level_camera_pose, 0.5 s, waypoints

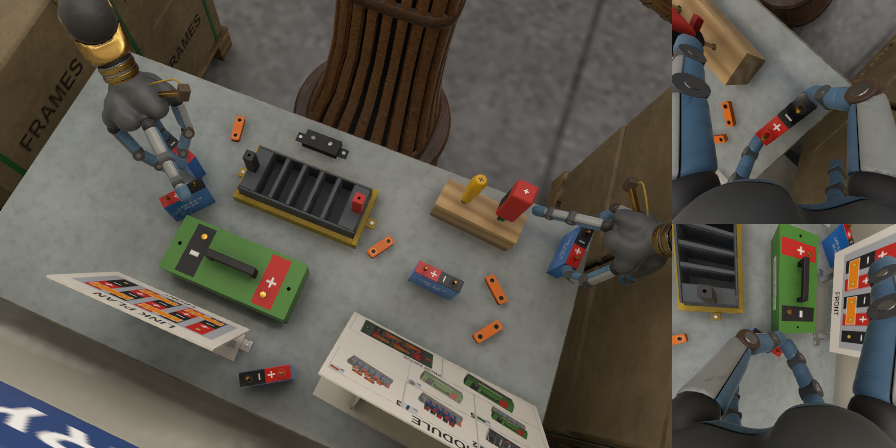R -304 849 396, 26 83 -50, -88 -1 -48, 0, tips 0 -10 178, 132 0 168, 0 6 178, -132 0 168. L 516 984 272, -34 92 20, 50 0 86, 93, tips 0 55 178, 130 0 170, 0 -57 178, -133 0 168. Base. Camera 1897, 0 95 31, 100 0 0
R424712349526583450412499452000t500500500i500500500m500500500r500500500 L629746318466592520550500586093t500500500i500500500m500500500r500500500 B500500500

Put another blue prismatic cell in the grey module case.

R423709351526583451418492444000t500503498m500496498 L628733318466592519550500586078t500467488i492500504m500547481r514500508
